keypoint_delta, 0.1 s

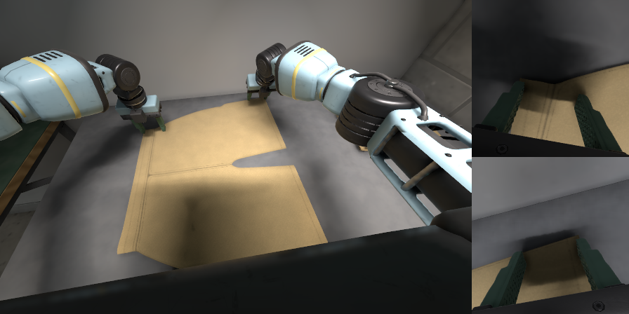R 88 418 607, -8 89 46, 99 1 14, 60. L -292 422 427, -2 100 9, 99 1 15, 60. Base. Head -9 54. Camera 1241, 0 81 58, 100 0 0

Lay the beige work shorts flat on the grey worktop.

R499502500501499501501499501 L500502500 B500500500 E500500
